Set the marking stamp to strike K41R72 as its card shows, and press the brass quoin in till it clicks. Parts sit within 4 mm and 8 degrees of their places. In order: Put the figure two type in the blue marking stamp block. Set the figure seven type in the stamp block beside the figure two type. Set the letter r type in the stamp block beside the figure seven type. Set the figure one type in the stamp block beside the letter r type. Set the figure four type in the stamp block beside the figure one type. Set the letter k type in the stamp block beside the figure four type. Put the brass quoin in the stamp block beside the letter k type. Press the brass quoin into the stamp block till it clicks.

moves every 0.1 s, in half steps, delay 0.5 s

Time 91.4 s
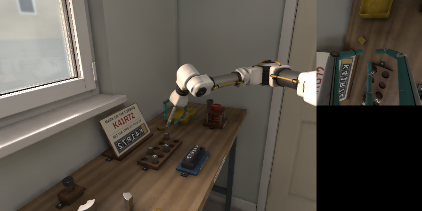C519 R511603495473585545556552435046t500471699i525515699m475515699e622544478

hold
hold
hold
R497502501
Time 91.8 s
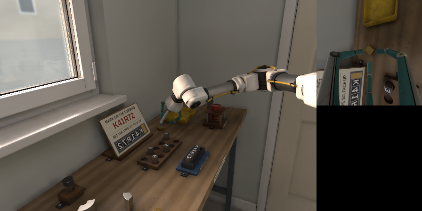C519 R505608505469577555538564433046t500471699i525515699m475515699e619549477

R494508508
R489520517e493502500
R484530523
R482534527
R483536525t500502500i498498500m501499500
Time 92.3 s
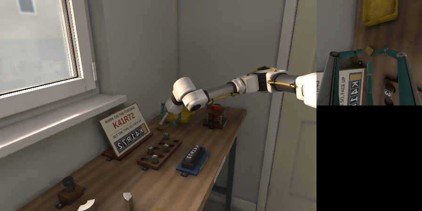C519 R505610506468577556537564433046t500471699i525515699m475515699e619550477

R489528519t500504500i496497500m503498500
R494520513t500504500
R497510505t500504500i496498500m503498500
R499504502t500504500i496498500m503498500
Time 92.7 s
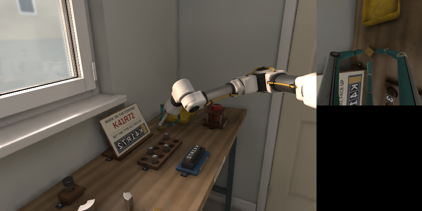C519 R504613508468577556537564433046t500471699i525515699m475515699e618551477

Rt500504500i496498500m503498500
Rt500504500i499500500m503498500
Rt500504500i500501500m499501500
Rt500504500
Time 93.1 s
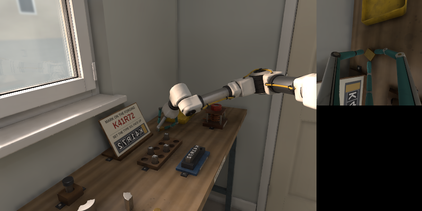C519 R502618512468577556537564433039t500474699i522512699m477513699e615552477

Rt500504500
Rt500504500
Rt500504500
Rt500504500
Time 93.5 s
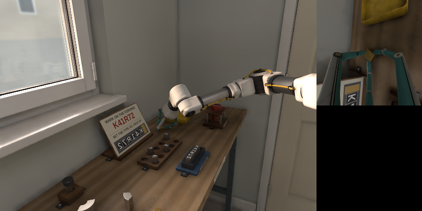C519 R501619512468577556537564433032t500479699i520511700m479511699e615553477

Rt500504500
Rt500504500
Rt500504500
Rt500504500
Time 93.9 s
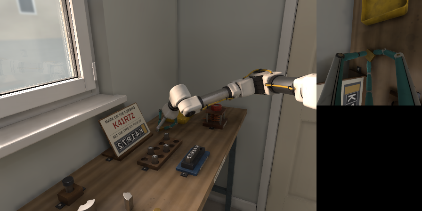C519 R501619513468577556537564433029t500485699i520511700m478512699e615553477

Rt500504500
Rt500504500
Rt500501499i496498499m503499499
Rt500505498i491495497m509496498
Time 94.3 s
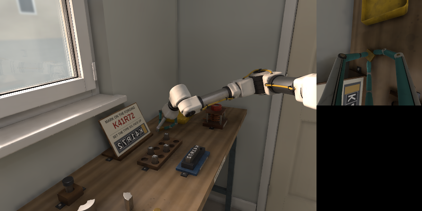C519 R501619513468577556537564433025t500490699i520511700m478512699e615553477

Ri490494497m509495498
Rt500506498i490495497m510495498
Rt500507497i489495497m510495497
Rt500508497i488494497m512494497
Rt500508497i486493496m513493496
Rm514493496
hold
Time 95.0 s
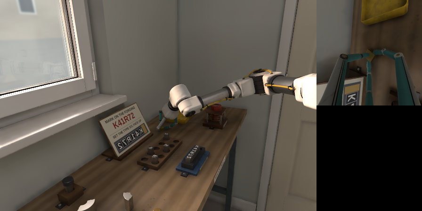C519 R501619512468577556537564433020t500494699i518510699m479511699e615553477

hold
R499486497
R499470497
R499440497
R501414498t500504499i485495495m515495496
R504398493497502501500i484495495
R509400487493504503500t500503499m515495495
R519420472481508504500
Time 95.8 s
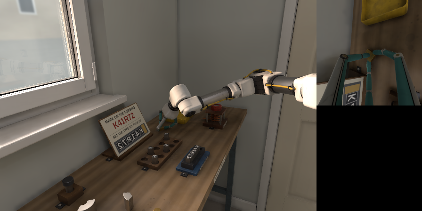C519 R501619512468577556537564433018t500496698i518509699m480510699e615553477

R535444456467516507500i484496495
R549466434449524511500m515496495e545474504
R562482419436532513500
R571486408427538511500m516496495
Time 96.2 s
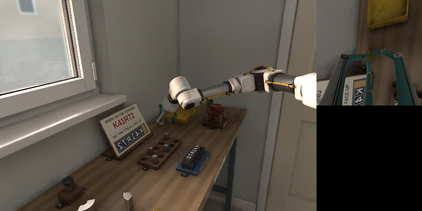C519 R501608512468577556537564433017t500498697i518509699m480510699e616549477

R576490402422542508500i484496495
R575492399418544503500t500502499
R576492397419544499500i484497495
R575494399420544494500m516496495
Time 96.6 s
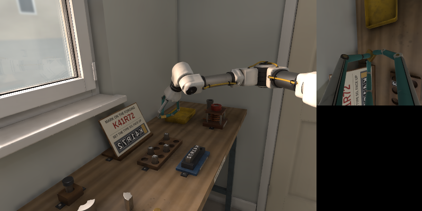C519 R506599506469583546530554421017t500498697i518509699m480510699e619545478

R577496400420546490500t500502500
R577498400419546484500
R577500400420544480500
R572500404424540478500e552498491
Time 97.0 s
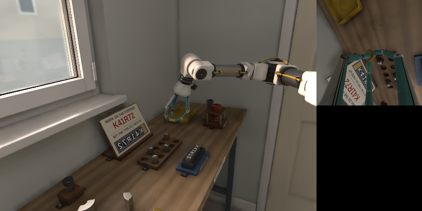C519 R517598490471594516508519402017t500498697i518509699m480510699e630542478

R566506412432536476500t500501499m516497495
R552518429444528479500
R540532447459520482500t500501500
R525538466473512489500i483497495
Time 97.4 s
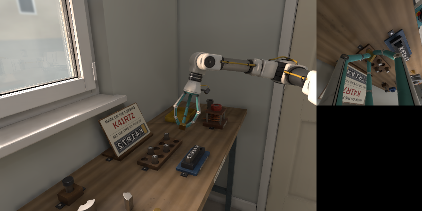C519 R529598472474595481483476404017t500498698i518510699m480510699e639542477

R513534480t500501500
R507522490
hold
Ri483498495
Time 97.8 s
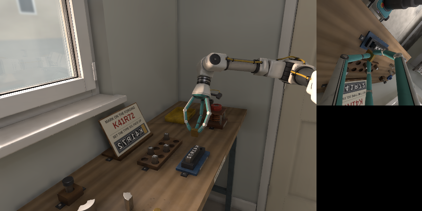C519 R540599456478585451460447425017t500498697i518509699m480510699e647542476

hold
Rm516498495
hold
R499498497496502502500
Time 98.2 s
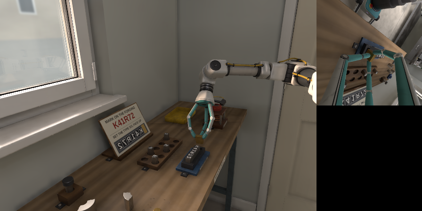C519 R544604452479579443454440434017t500498698i518509699m480510699e649543475

R501502496491504506500
R502508494481506511500
R503516492472508517500
R501518491468510519500
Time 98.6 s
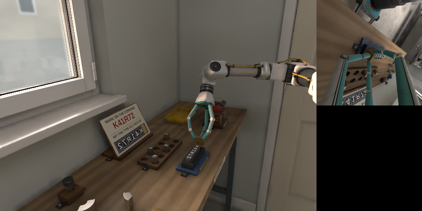C519 R544605452479579443454440434017t500498698i518510699m480511699e649544475

R502516494471510519500
R502512494478508514500
R501510496
R499508497
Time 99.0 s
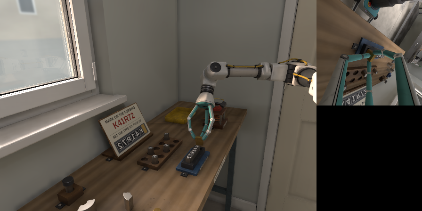C519 R543606451476576440455437437017t500498698i518510699m480511699e651544475

R500504500
R499500504
R500498507501500503500
R500496507504498501500
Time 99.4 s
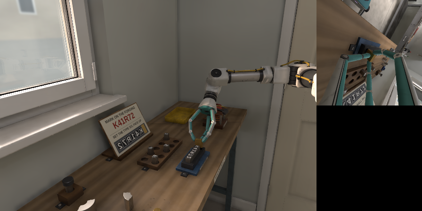C519 R543608449466563430459423451017t500498698i518510699m480511699e654545474

R499496502511498498500
R498496496518498495500m517497495
R498498492522498496500
R499500490524498497500m516496495
